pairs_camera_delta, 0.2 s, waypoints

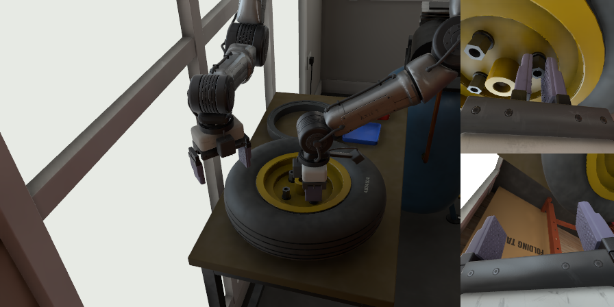R -17 27 938, 10 80 59, 90 -32 30, 94. L 200 94 1073, 10 81 59, -11 59 -80, 16. Camera 837, -10 -80 -59

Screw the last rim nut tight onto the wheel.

R: position x=+1 y=+0 z=+1 rotation rx=+0.1 ry=+0.0 rz=-0.1 | L: position x=+1 y=+0 z=+0 rotation rx=+3.1 ry=+25.3 rz=+18.5 grip=-16
